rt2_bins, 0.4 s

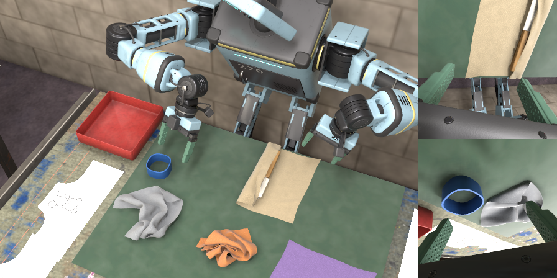R 562 -116 958, 52 -11 -85, 36 93 10, 105. L 417 294 999, -1 -34 -94, 0 -94 34, 90. Base. Camera 1398 460 2158, -58 -31 -75, -44 90 -3

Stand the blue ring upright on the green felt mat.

0 128 109 123 114 108 173 5 128 128 128 128 128 128 47 128 128 128
